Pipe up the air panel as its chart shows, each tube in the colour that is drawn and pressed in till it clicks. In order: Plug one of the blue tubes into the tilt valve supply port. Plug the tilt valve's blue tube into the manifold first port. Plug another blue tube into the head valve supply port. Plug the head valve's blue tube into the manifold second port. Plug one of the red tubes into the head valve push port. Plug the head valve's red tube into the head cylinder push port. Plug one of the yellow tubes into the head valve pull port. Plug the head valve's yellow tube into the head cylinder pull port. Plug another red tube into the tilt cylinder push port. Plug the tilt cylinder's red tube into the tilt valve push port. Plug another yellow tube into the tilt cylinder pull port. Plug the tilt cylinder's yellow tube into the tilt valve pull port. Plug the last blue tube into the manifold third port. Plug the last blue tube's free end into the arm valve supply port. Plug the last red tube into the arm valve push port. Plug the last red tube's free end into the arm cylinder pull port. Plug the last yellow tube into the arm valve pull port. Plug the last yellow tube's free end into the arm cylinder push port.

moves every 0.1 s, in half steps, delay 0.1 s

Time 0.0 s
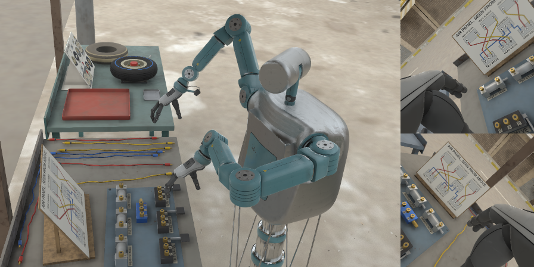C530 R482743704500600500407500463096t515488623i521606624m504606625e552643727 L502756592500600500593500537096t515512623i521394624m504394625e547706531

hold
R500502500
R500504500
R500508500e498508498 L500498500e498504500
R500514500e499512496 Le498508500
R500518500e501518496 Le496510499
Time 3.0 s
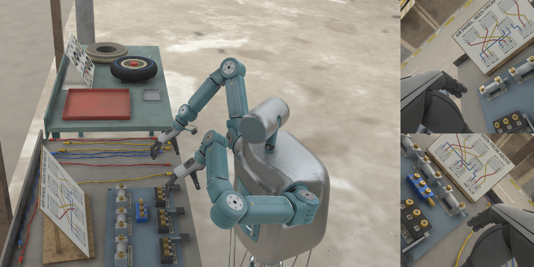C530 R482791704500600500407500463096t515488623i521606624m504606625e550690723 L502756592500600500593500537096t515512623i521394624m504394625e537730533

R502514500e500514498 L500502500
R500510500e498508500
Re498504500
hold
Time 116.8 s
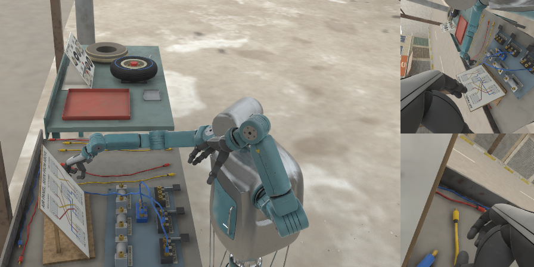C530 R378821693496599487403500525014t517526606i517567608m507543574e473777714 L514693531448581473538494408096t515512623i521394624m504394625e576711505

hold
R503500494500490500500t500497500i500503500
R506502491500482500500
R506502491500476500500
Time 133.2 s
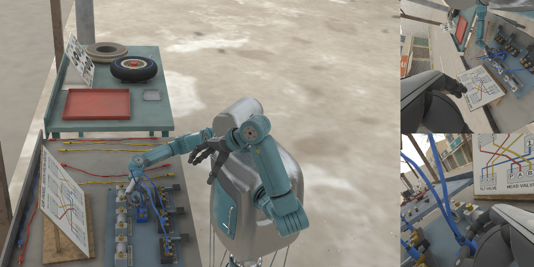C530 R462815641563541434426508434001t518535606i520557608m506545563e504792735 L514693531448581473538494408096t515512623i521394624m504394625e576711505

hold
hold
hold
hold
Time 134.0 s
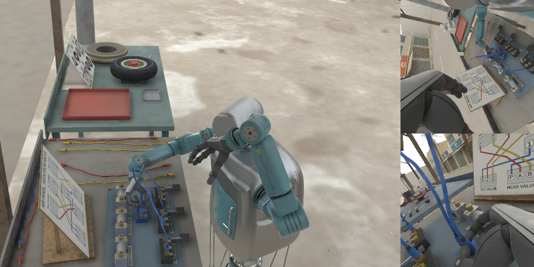C530 R462815641563541434426507433001t518535606i520557608m506545563e504792735 L514693531448581473538494408096t515512623i521394624m504394625e576711505

R499510506499500504500
R499512506497500504500
R499516506497500506500
R501518504497500506500
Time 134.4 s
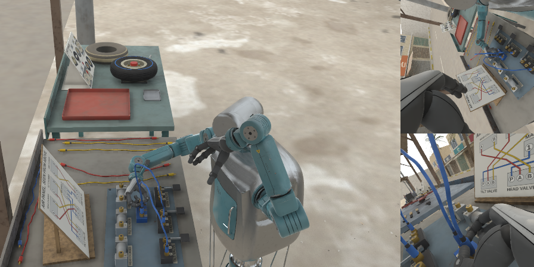C530 R461816642562541433426502433001t519535606i520557608m506545563e506794734 L514693531448581473538494408096t515512623i521394624m504394625e576711505

R501520504495500505500
R501522506495500505500
R501526506497500506500t500517490i502484489
R501522504
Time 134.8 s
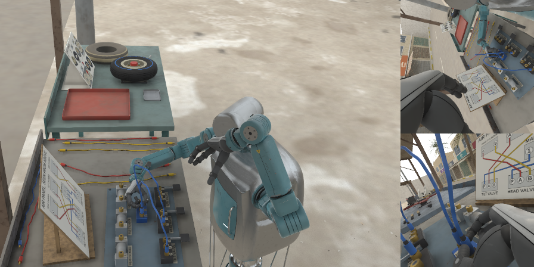C530 R461818642560541431426496433001t520535606i520557608m506545563e508796733 L514693531448581473538494408096t515512623i521394624m504394625e576711505

R503526505
hold
R501524504
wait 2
R502508502t499514493i502485491
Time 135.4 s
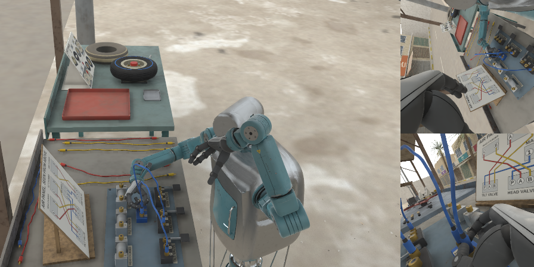C530 R461819642559541431426494433001t522536604i519558608m506545563e508797733 L515693531448581473538494408096t515512623i521394624m504394625e576711505

R502498500t499506498i501493497
R502496498t500499500i500499500
R500494502i500501500
R488484518t501498501i500501500e494484511
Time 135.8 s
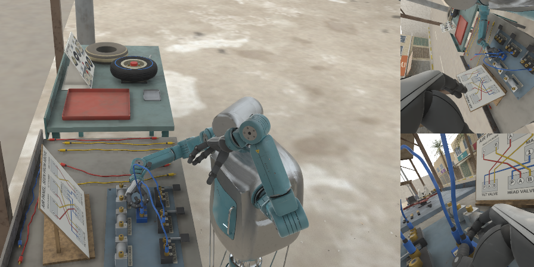C530 R461818642559542431426495433002t521535605i519559608m506545563e508797733 L514693531448581473538494408096t515512623i521394624m504394625e576711505

R474470538502502502500t501498500i500501499
R463452562507504505500t500495500i500504499
R460440578515506509500t498494500i499507499m500499505
R469432586526510515500t496495501i498505500m500499506
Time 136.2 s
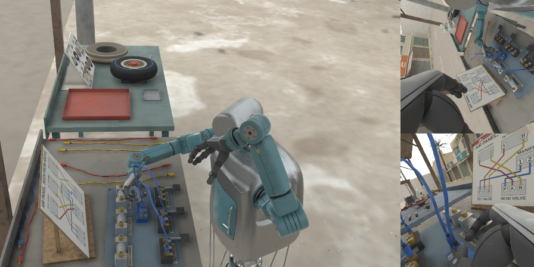C530 R456812650558544431425496434006t522532605i519562608m506545563e507791737 L514693531448581473538494408096t515512623i521394624m504394625e576711505

R484432582532512523500m500500506
R501438569536512525500i499501500m500500506e537438540
R511448561538512524500t499499500m500499505e546482523
R514456566538516524500e552502516
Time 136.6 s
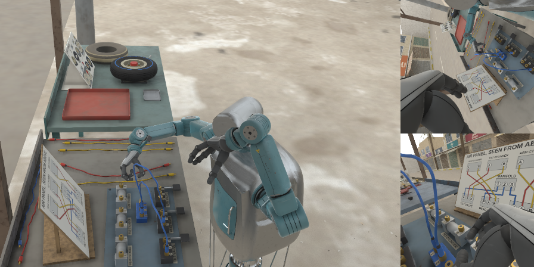C530 R452799667544566439420498440013t518528606i517567608m506545570e511774748 L514693531448581473538494408096t515512623i521394624m504394625e576711505

R516460572541518522500e549508512
R519466581541518520500m500500501
R520470587541518520500
R520474596539520518500
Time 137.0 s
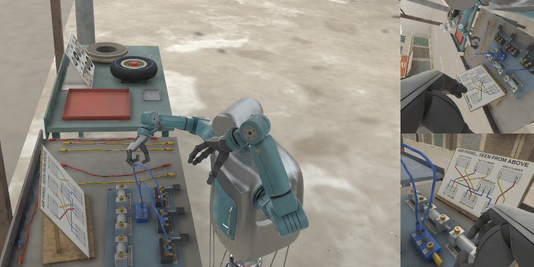C530 R455791683524587457413499450013t518527606i517567607m506543574e521775750 L514693531448581473538494408096t515512623i521394624m504394625e576711505

R521478600539522518500
R519484600536520515500
R519490591532518512500
R515494578527516509500
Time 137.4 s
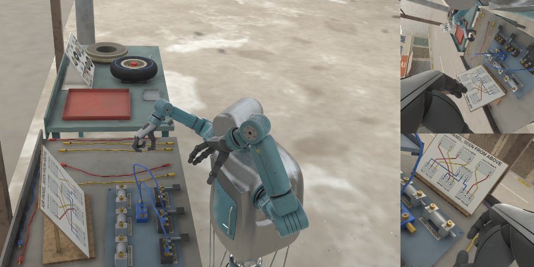C530 R458786704507598480407499463013t518527606i517567607m506544574e530779750 L514693531448581473538494408096t515512623i521394624m504394625e576711505

R512496562521514506500
R507500536512508502500
hold
hold
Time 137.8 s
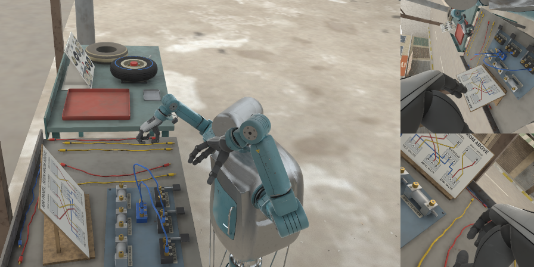C530 R460785717500600495404499472013t518527606i517567607m506544574e535781749 L514693531448581473538494408096t515512623i521394624m504394625e576711505

hold
B501504500
B504515500
R500498498 B508530499
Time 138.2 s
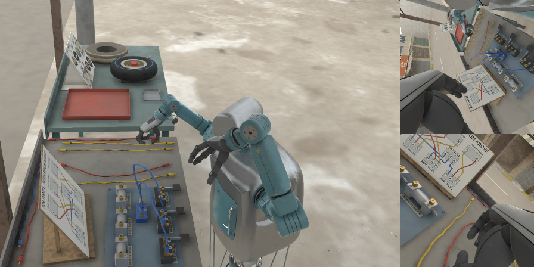C530 R460785717500600495404499472013t518527606i517567607m506544574e535781749 L514693531448581473538493408096t515512623i521394624m504394625e576711504

R501496494502500500500e504492503 B511543499
B513550499
B513550499
B512544499
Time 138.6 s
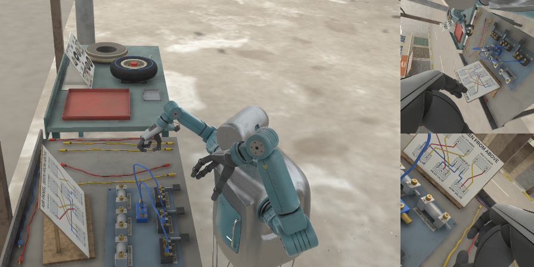C530 R464785697500600496404499473013t518527606i517567607m506544574e538780732 L517693510448581473538494408096t515512623i521394624m504394625e579711487

B509533499
B505518499
hold
hold
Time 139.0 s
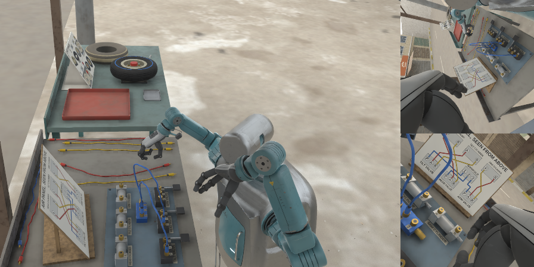C530 R466784684500600496404499473013t518527606i517567607m506544574e541780716 L518693496448581474538494408096t515512623i521394624m504394625e580711471

hold
hold
hold
hold
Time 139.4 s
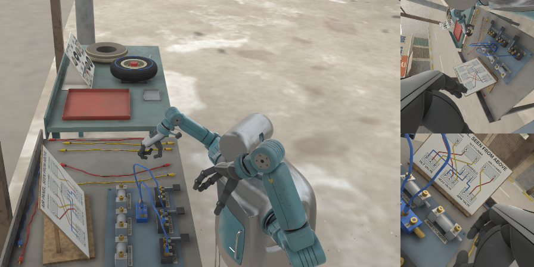C530 R465785685500600496404499473013t518527606i517567607m506544574e541780717 L518693498448581473538494408096t515512623i521394624m504394625e580711471

hold
R504514521506506501500
R510528545512514500500
R513542568518524500500
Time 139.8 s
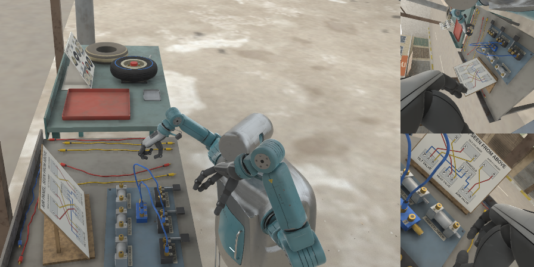C530 R466787688500600498403499476013t518527606i517567607m506544574e542781716 L518693498448581473538494408096t515512623i521394624m504394625e580711471

R515552582524530501500
R517558589527534499500
R517558591529536497500
R516556587529538497500
